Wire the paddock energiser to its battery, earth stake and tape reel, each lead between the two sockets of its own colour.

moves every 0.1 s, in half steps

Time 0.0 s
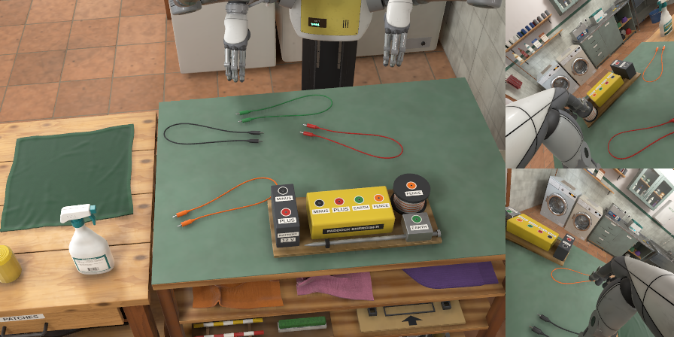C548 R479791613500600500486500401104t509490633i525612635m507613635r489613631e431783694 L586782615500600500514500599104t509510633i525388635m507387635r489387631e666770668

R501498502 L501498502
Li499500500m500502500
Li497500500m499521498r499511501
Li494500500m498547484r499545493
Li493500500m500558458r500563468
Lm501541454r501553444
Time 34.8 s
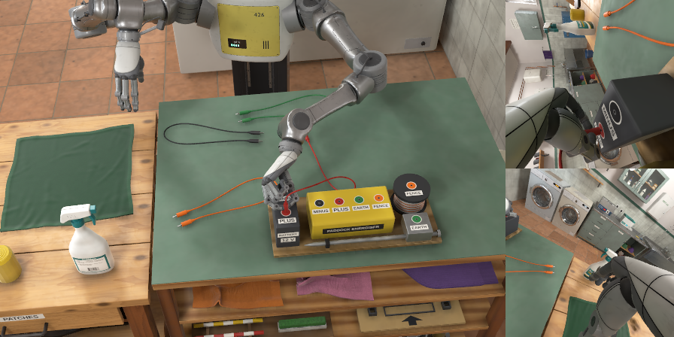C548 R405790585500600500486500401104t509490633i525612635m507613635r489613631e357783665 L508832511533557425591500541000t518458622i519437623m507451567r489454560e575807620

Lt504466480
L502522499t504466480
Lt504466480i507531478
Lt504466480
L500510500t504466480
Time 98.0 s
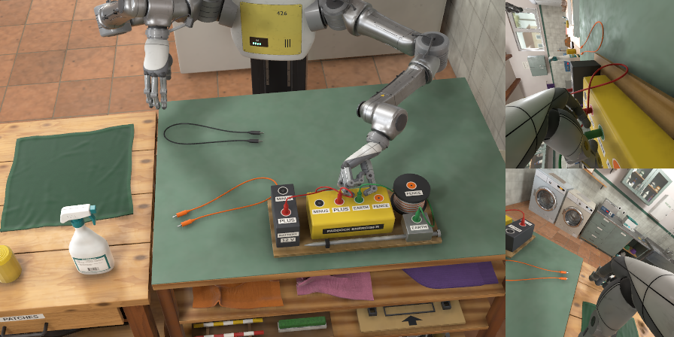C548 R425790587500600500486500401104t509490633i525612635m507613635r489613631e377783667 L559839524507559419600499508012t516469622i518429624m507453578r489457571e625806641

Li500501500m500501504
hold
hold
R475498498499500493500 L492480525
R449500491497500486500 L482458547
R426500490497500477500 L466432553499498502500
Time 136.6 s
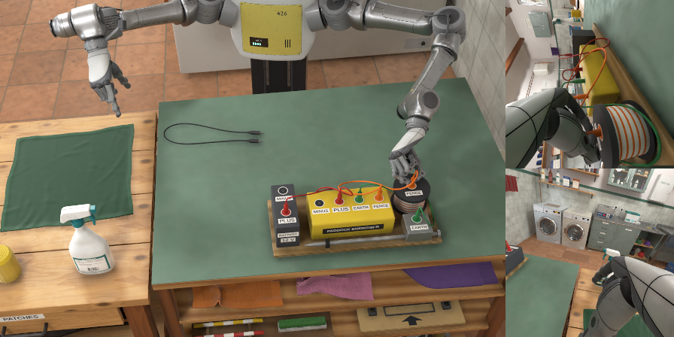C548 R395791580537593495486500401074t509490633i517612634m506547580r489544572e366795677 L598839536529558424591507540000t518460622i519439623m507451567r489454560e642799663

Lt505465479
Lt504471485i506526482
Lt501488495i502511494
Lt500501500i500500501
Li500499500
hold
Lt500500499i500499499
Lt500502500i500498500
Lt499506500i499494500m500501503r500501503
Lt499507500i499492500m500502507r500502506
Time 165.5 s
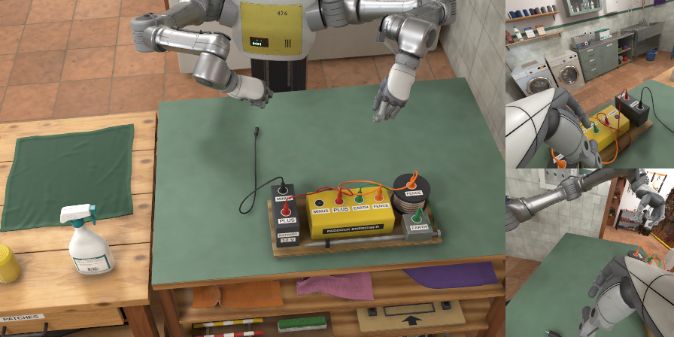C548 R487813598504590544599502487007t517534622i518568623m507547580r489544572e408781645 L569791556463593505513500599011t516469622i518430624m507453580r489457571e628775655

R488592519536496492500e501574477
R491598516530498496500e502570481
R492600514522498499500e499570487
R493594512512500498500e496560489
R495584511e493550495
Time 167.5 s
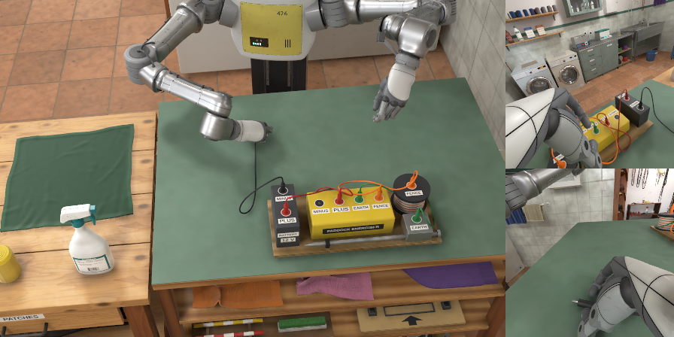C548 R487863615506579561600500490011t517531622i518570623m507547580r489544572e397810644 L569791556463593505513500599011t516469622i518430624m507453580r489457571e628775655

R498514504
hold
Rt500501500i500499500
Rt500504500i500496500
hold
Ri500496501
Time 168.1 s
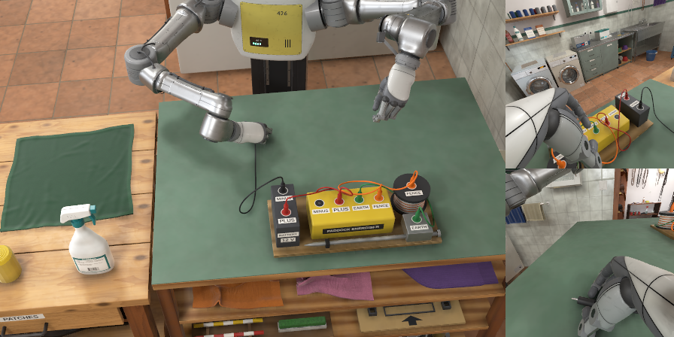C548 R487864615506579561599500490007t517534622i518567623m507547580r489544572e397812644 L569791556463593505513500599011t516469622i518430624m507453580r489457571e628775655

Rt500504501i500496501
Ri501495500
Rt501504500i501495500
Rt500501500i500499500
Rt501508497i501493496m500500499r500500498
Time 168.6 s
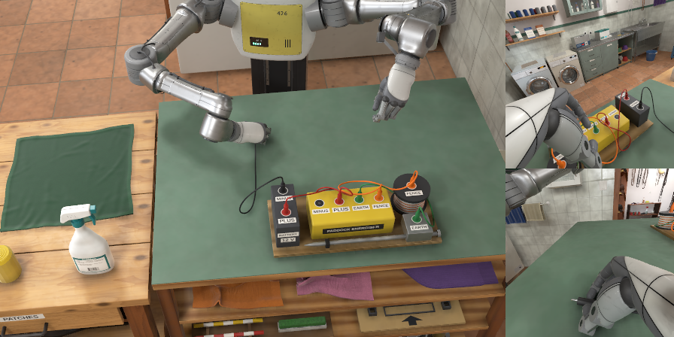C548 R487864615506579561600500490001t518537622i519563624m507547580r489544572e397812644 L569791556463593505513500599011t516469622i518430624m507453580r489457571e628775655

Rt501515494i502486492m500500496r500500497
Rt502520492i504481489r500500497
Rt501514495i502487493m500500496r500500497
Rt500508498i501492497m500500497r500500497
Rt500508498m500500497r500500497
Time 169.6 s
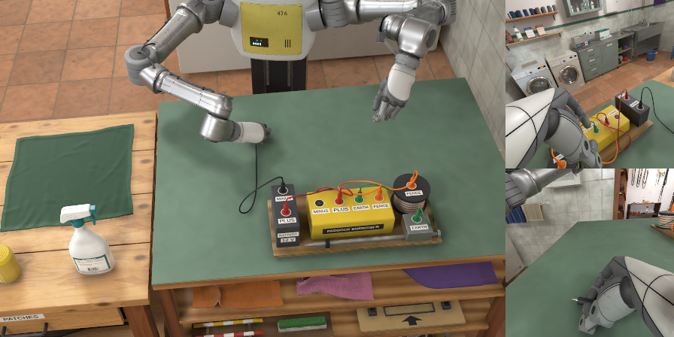C548 R487864615506579561600500490000t518539622i519562623m507547571r489545563e397812644 L569791556463593505513500599011t516469622i518430624m507453580r489457571e628775655

R500466500t501508498i502492497m500501498
R502448494t501508497m500501498r500501499
R505436489498500499500t501508497i501492496m500501499
R510420481492500499500t501508497e518456494
R514410471483498499500e525442493
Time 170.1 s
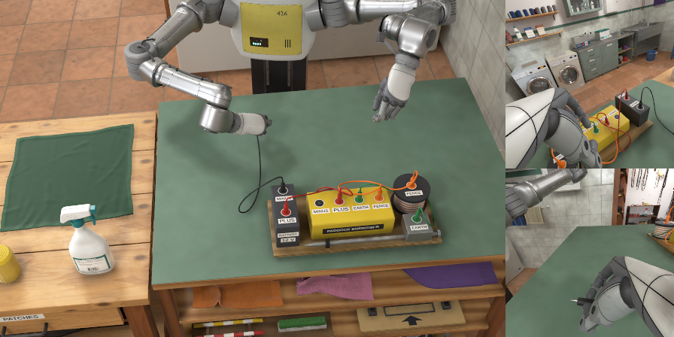C548 R488851612506580559600500490000t518539622i519562624m507548568r489546560e399805644 L569791556463593505513500599011t516469622i518430624m507453580r489457571e628775655

R519406465471498501500
R523412462463496499500
R523424457461496499500
R525436452461498499500t501508497
R526450448461498501500t501509497i502490495
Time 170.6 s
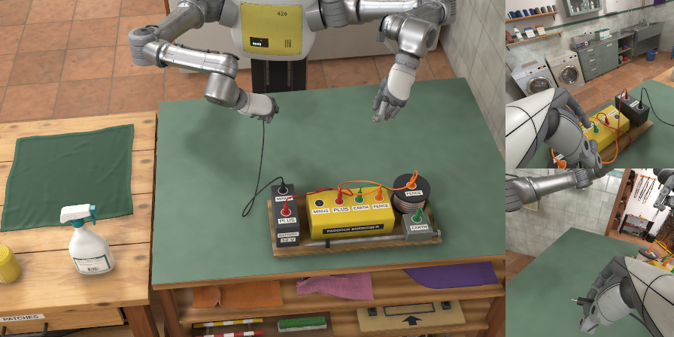C548 R493832601505593537600497493000t518539622i519562624m507548568r489546560e405791643 L569791556463593505513500599011t516469622i518430624m507453580r489457571e628775655

R528460449461498501500t501511496i502489494e534468493
R529468447461498499500t501513496i502487493e531474494
R527476446461498499500t502515495i503485492
R527482446461496501500t502517494i504484491
R528486445459496500500t502518492i504482489
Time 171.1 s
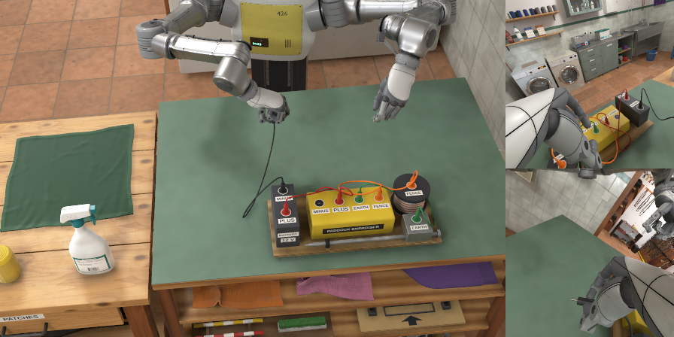C548 R502823584504600500600496497000t518540622i522562624m507548568r489546560e412785642 L569791556463593505513500599011t516469622i518430624m507453580r489457571e628775655

R528488445459498500500t502518492
R528492445460498498500t502520491i498482490
R528496445460498498500t503520491e524502491
R529498443461498499500t503520491
R531500444461496501500t503520491
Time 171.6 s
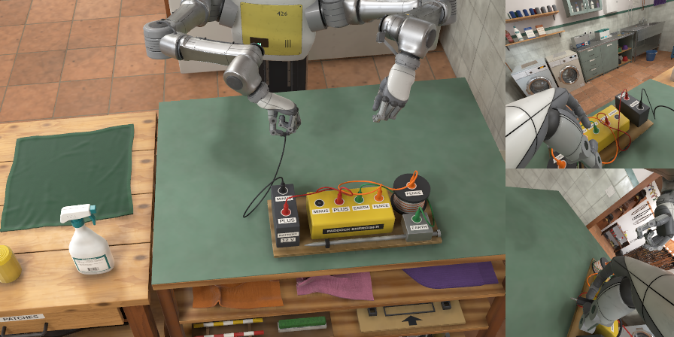C548 R510821567505594467600495501000t518540622i520561623m507548568r489546560e418784640 L569791556463593505513500599011t516469622i518430624m507453580r489457571e628775655

R531502442459496500500t503520491
R531504437459498500500
R531504433460498498500e538520483
R535506428460498498500
R538506423459498500500
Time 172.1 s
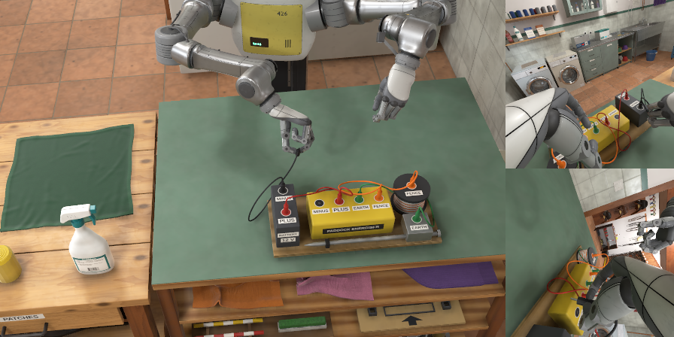C548 R517821551506580440600496505000t518540622i520561623m507548568r489546560e426788637 L569791556463593505513500599011t516469622i518430624m507453580r489457571e628775655

R542508416463498499500
R542510411470498500500
R539516414480498500500
R533524427
R525538452
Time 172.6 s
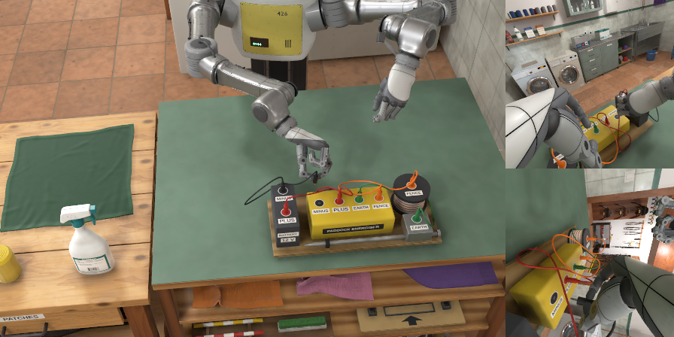C548 R528823528508564423600498508000t518540622i520561623m507548568r489546560e451798633 L569791556463593505513500599011t516469622i518430624m507453580r489457571e628775655

R514548473
R503546488
R498536499t504518492i502484491
R498518506t501512496i501489495r500501499
Rt501509496i501491496
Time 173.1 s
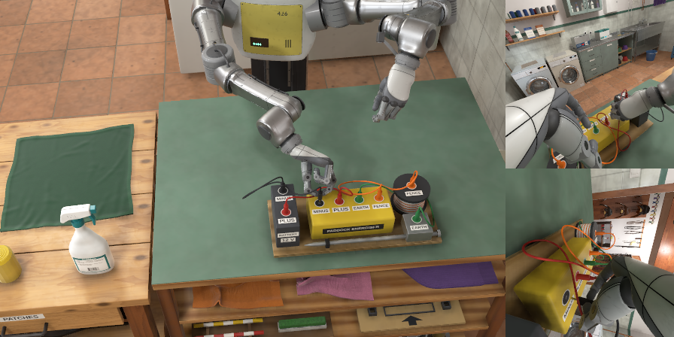C548 R531833521508563423600498508000t518540622i519561623m507548568r489547560e460804633 L569791556463593505513500599011t516469622i518430624m507453580r489457571e628775655

Rt501509496
Rt501510496
Rt501510497
hold
R496498509
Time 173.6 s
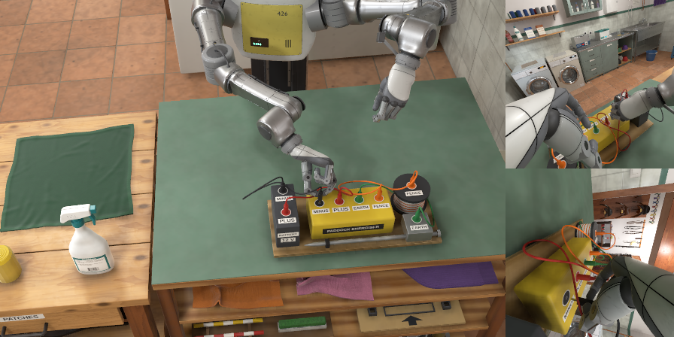C548 R532833521508563423600498508000t518539623i519561624m507548568r489547559e460804633 L569791556463593505513500599011t516469622i518430624m507453580r489457571e628775655

R495498511t501506498i501494498m500500501r500499501
Rm500500503r500498503
hold
Rm500499503r500499503
hold
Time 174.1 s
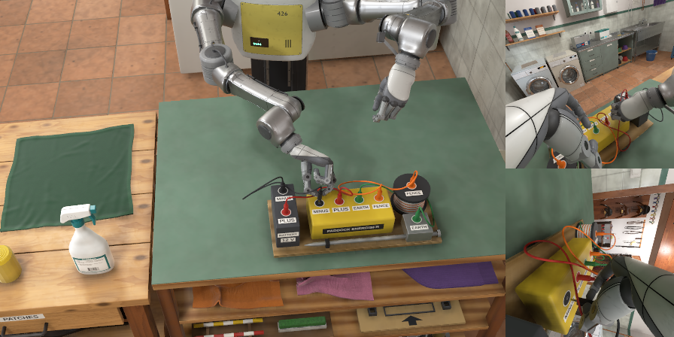C548 R531833522508563423600498508000t518539623i520562625m507548571r489545563e458804633 L569791556463593505513500599011t516469622i518430624m507453580r489457571e628775655

R498498506
R498500506
R499502506
R499504506
R499504508m500500501r500500501
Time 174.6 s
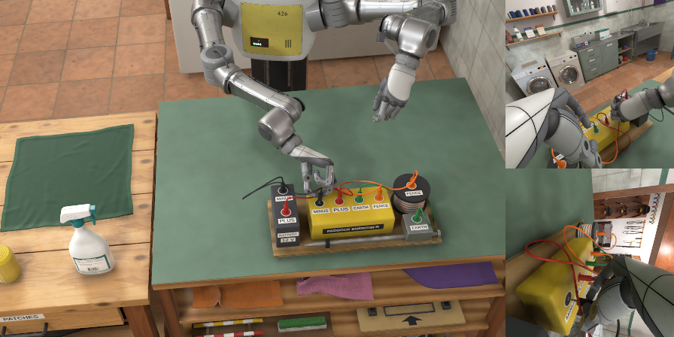C548 R532834522508563423600498508000t518539623i520562625m507547572r489545564e459805633 L569791556463593505513500599011t516469622i518430624m507453580r489457571e628775655

R497506507
R495506507496500498500
R497504507493500497500e484506497
R494502508489502495500e466506498
R493502512483502493500e451510497
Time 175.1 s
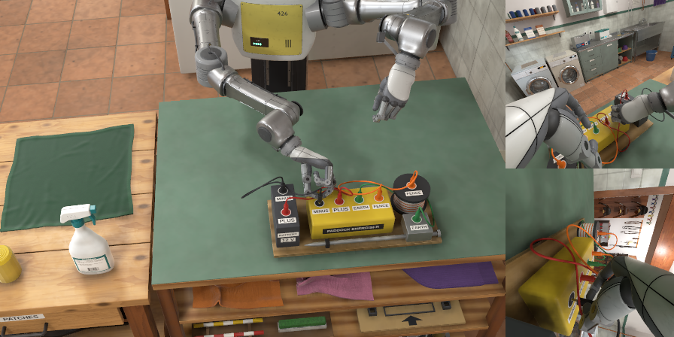C548 R531836522508559420600496508000t518539623i520562625m507547573r489545564e454806632 L569791556463593505513500599011t516469622i518430624m507453580r489457571e628775655

R494504513484500491500e458514497
R497504512492498494500m500500501r500499501
hold
R498500506t501507498i501493497m500500501
Rt501508497i501492496
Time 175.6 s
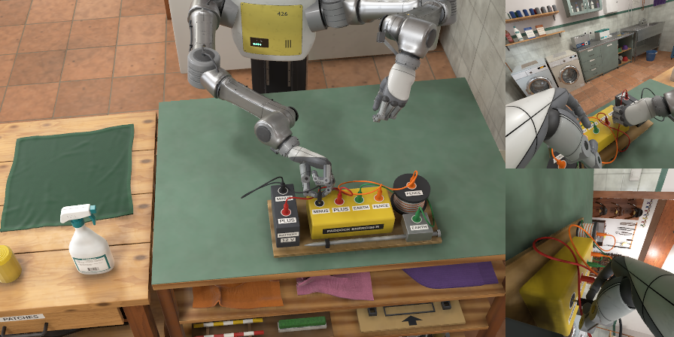C548 R531836523511553416599493508000t518540623i520562625m507547573r489544565e447807632 L569791556463593505513500599011t516469622i518430624m507453580r489457571e628775655

Rt501509497i501491496
Rt501509496i501491495
R498502504t501510496i501490495
R498506504t501511496i502489495
R499508506t501512496i502489495
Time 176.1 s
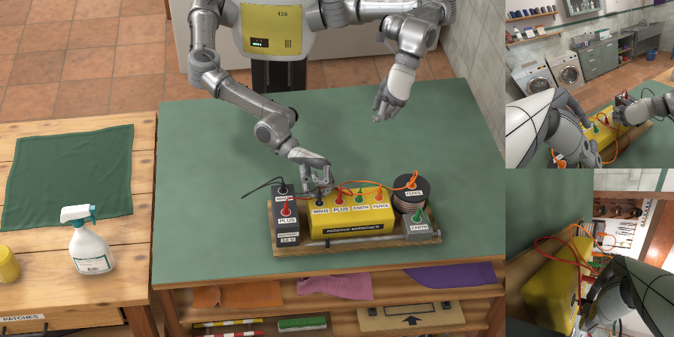C548 R531836523511553416599493508000t518539623i519561624m507547574r489544565e448807632 L569791556463593505513500599011t516469622i518430624m507453580r489457571e628775655

R498510506t501513495i502488494
R498512504t501513495
R498514504t502514494i503487493
R498512504t502515494i503486493m500500499r500501499
R498516506t502516493i503485492
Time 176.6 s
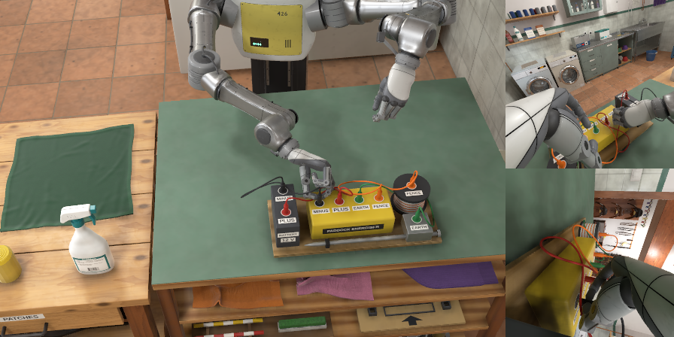C548 R531838523511553416599493508000t518540623i521561624m507547573r489545565e448808632 L569791556463593505513500599011t516469622i518430624m507453580r489457571e628775655

R498516504t502516493
R497516503t502517493i501484491
Rt502518492i500483490m500500499r500500499
R496510505t502519492
Rt502520492i502482490
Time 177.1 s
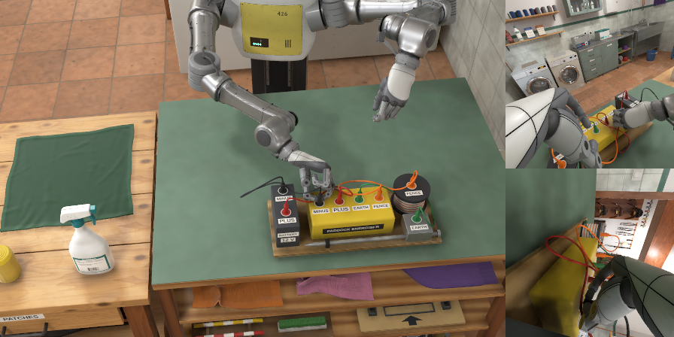C548 R531840523511553416599493508000t518540623i522561624m507547572r489545564e448809632 L569791556463593505513500599011t516469622i518430624m507453580r489457571e628775655

Rt502520491i501481489m500501499r500500499
Rt502521491i501480488
Rt502522490i502479487
Rt502523489m500500499
Rt503523488i504478486r500501499
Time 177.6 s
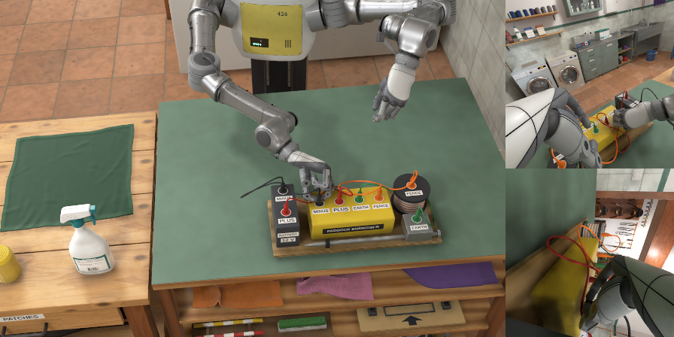C548 R531841523511553416599493508000t518540623i520561624m507548571r489545563e447810632 L569791556463593505513500599011t516469622i518430624m507453580r489457571e628775655

Rt503524488i504477486m500500499
Rt503525488i505477485m500500499
Rt503526488i505476485r500500499
R498500504t503526487i505476484m500500499
R498498504t503523489i505479487m500500501r500499500
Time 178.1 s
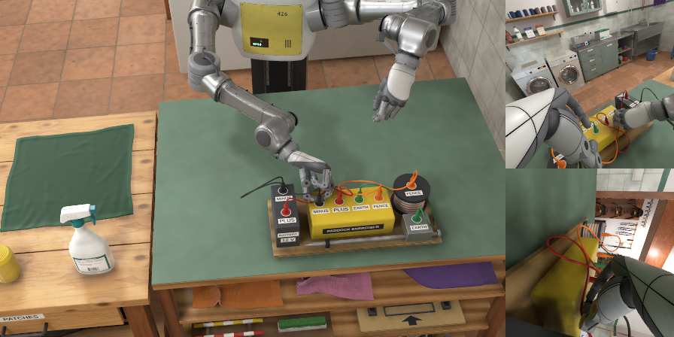C548 R531841523511553416599493508000t518540623i519561624m507548569r489546561e448810632 L569791556463593505513500599011t516469622i518430624m507453580r489457571e628775655

Rt501510495i502491494m500499505r500498505
Rt499496498i499504498r500500507
Rt499492499i499509499m499499508r500500507
Rt499491500i499510501r500499506
Rt499492501m500500505
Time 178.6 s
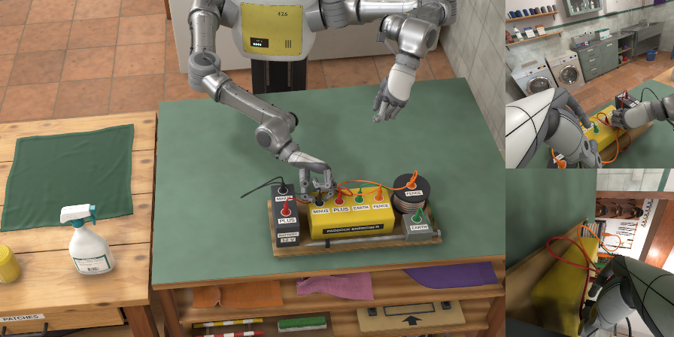C548 R531841523511554416599493508010t517532622i518570624m506547578r489544571e448810632 L569791556463593505513500599011t516469622i518430624m507453580r489457571e628775655

Ri500501500
Ri500499500
R498494506
R498488506
R497482501t500501500
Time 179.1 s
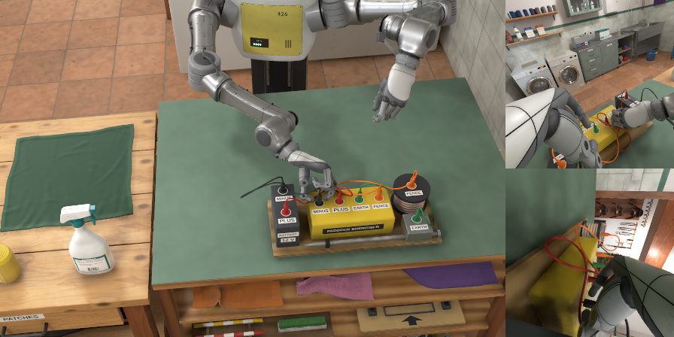C548 R531840522511554416599493508013t516529622i518570624m507547580r489543572e448809632 L569791556463593505513500599011t516469622i518430624m507453580r489457571e628775655

R497482497t501502500
R498486499
hold
Rt500501500
R498496506
hold
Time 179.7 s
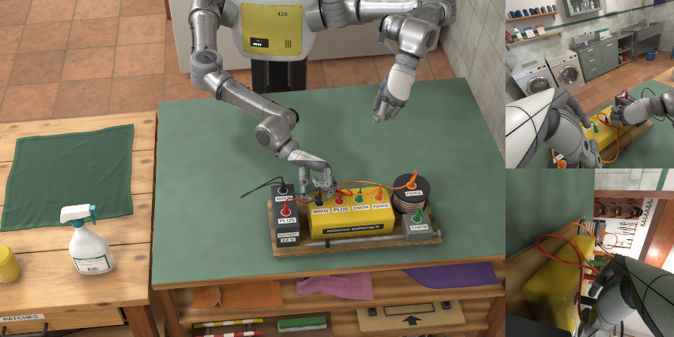C548 R531838521511554416599493508011t517531622i518570624m507547580r489543572e450808632 L569791556463593505513500599011t516469622i518430624m507453580r489457571e628775655

hold
hold
Rt500504500i500496500
Rt501505500i501495500
Rt501505500i501495500
Rt501505500i501495500
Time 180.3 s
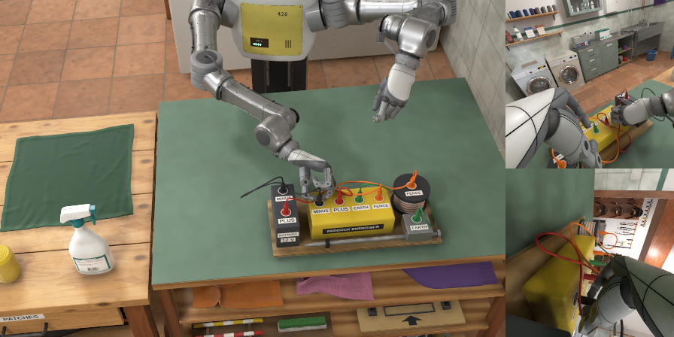C548 R531838521511554416599493508004t517536622i519566624m507547580r489543572e450808632 L569791556463593505513500599011t516469622i518430624m507453580r489457571e628775655

Rt501505500i500495500
Rt501505500i499500500
Rt501509497i501490496m500500499r500500499
Rt503523489i505477486m500500497r500500497
Rt505533481i508467476m500500496
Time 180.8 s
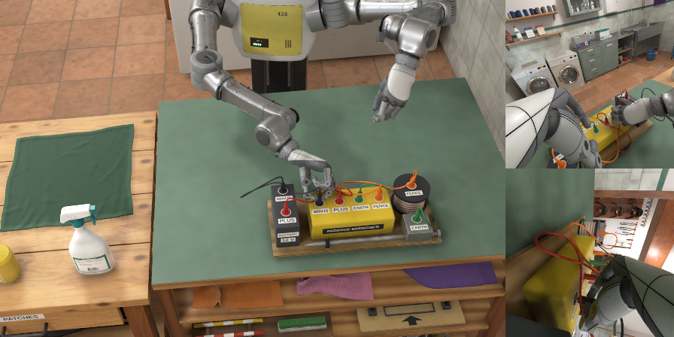C548 R531838521511554416599493508000t518540622i519563624m507547578r489544570e450808632 L569791556463593505513500599011t516469622i518430624m507453580r489457571e628775655

Rt505535480i508467474m500500496r500500497
Rt504534481i508467475m500500497r500500497
Rt504533482m500500497r500500497
Rt504533482m500500497r500500497
Rt504532482m500500497r500501497
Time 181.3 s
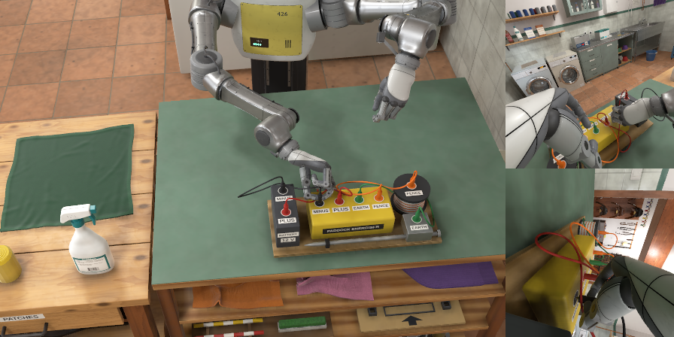C548 R531838521511554416599493508000t518542621i519563624m507547573r489544565e450808632 L569791556463593505513500599011t516469622i518430624m507453580r489457571e628775655

Rt504532482m500500497r500501497
Rt504532482m500500497r500501497
Rt504532482m500501497r500501497
Rt504532482
Rt504532482r500501499
R501496507t504532482m500501499r500501499
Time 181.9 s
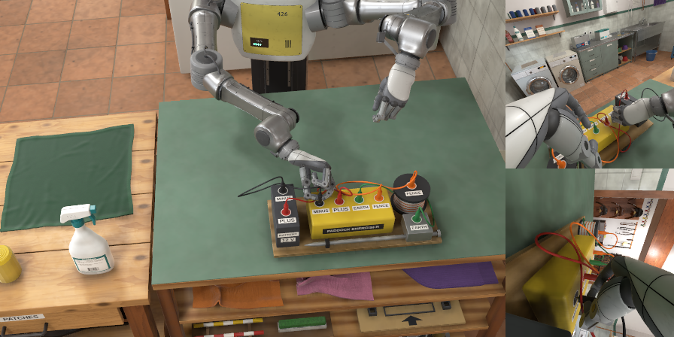C548 R531838521511554416599493508000t518542621i519563624m507548568r489546561e450808632 L569791556463593505513500599011t516469622i518430624m507453580r489457571e628775655

Rt504532482
Rt504533482
Rt504533482
Rt504533482
R499498506t504533482
R499502506t504533482
R499506506t504533482
R499510506t504533482
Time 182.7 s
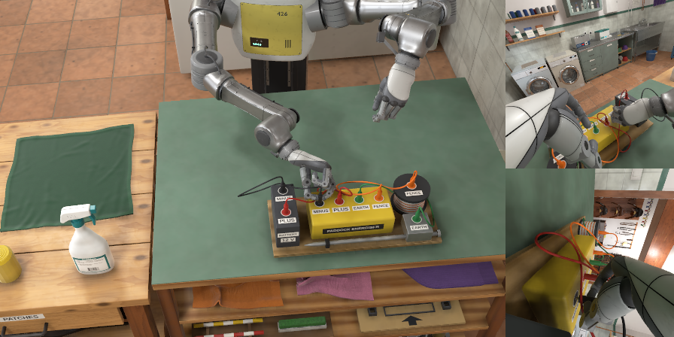C548 R531838521511553416599493508000t518542621i519563624m507549568r489546560e450808632 L569791556463593505513500599011t516469622i518430624m507453580r489457571e628775655

R499514506t504533482
R499518506t504533482
R499522506t504533482
R500524504t504533482
R500526504t504533482
